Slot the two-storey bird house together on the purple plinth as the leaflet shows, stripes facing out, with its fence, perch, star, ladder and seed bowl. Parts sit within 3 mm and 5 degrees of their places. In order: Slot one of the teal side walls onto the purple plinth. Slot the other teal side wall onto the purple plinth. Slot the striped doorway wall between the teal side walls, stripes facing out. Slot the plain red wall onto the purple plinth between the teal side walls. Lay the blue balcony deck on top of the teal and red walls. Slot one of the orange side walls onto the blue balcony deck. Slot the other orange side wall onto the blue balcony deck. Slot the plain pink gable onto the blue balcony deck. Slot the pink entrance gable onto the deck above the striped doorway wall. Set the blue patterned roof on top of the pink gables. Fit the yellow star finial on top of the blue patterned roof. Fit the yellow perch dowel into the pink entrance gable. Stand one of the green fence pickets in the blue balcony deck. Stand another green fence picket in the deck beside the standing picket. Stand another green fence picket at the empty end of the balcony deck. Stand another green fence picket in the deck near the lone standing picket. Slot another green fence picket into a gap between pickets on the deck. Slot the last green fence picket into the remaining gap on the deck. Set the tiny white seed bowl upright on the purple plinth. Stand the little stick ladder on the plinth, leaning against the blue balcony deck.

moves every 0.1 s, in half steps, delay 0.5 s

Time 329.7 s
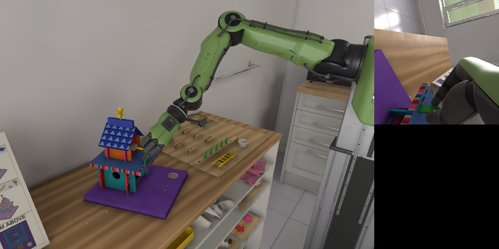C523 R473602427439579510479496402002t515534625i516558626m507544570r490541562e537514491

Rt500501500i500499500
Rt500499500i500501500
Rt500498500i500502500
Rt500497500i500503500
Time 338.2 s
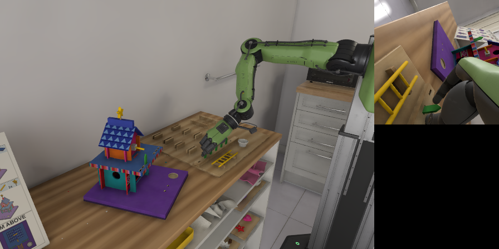C523 R522629483454587521443490419010t515529625i515564626m507544574r490540566e571540547

Rt500503499i500496499
Rt500503499i500495498m500500498r500500498
Rt501503498m500500497
Rr500500497
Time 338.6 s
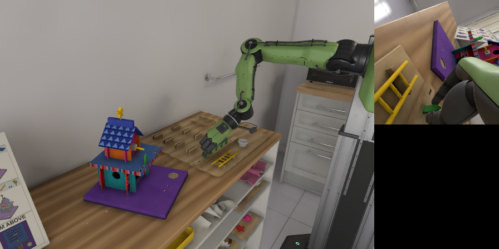C523 R522629483455587521443489419003t515533625i516559626m507544574r490540566e571540547

R500500500i501497499m500500498
hold
hold
R500496500
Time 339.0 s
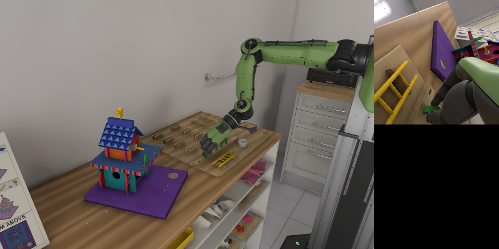C523 R522629483455587521443489419002t515534625i516557626m507544573r490540565e571540547

R500484500e500484498
R500468500e500468498
R502452500e497456496
R502444500e497450496
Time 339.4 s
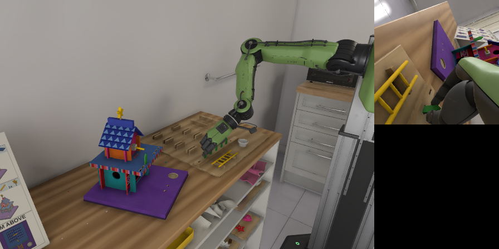C523 R522629483455587521443489419002t515534624i516558626m507544571r490540563e571540547

R502446502e497450496
R500452502e500456500
R500464502e505466505
R500482502e505484505
